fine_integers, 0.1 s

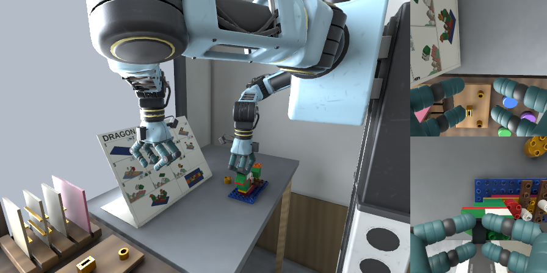R 268 11 102, 0 1 -100, 1 -100 -1, 5, tips 19 -10 110, 19 11 110, -19 11 109, -19 -10 109. L 403 280 192, 0 0 -100, -100 -1 0, 28, tips 19 22 109, 19 -22 109, -19 -22 109, -19 22 109. Base. Camera 11 646 421, 52 -81 -26, -84 -54 0
26774,1054,10235,-31320,-92,44,506,1854,-1017,10957,1857,1109,10989,-1857,1096,10942,-1857,-1038,10925,40297,27979,19153,-22276,22134,65,2793,1853,2245,10929,1857,-2168,10875,-1857,-2167,10869,-1857,2205,10930,0,0,0

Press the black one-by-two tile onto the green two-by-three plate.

26927,6467,10299,-31221,-101,-34,0,1854,-411,10519,1857,108,10288,-1857,196,10240,-1857,-204,10377,40290,27980,19141,-22273,22132,59,2783,1852,2258,10936,1857,-2192,10887,-1857,-2193,10881,-1857,2277,10967,-7,5,3
